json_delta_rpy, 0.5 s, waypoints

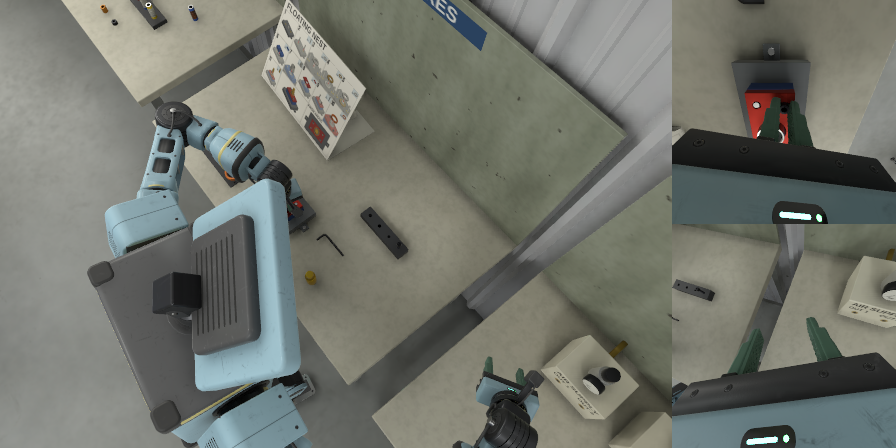R 530 -415 277, 52 38 -76, 59 -81 0, 58. L 334 271 76, 0 0 -100, -99 13 0, 12. Base. Camera 210 -311 1390, 16 33 -93, 85 -53 -4

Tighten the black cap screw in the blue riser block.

{"right": {"position": {"x": 0.4, "y": -0.2, "z": -1.0}, "rotation": {"roll": 0.0, "pitch": 0.1, "yaw": 0.0}}, "left": {"position": {"x": -0.4, "y": -1.9, "z": 0.0}, "rotation": {"roll": -0.3, "pitch": -0.6, "yaw": -63.9}, "grip": 0.00}, "base": {"forward": -0.1, "left": 0.2, "turn_left": 0.0}}
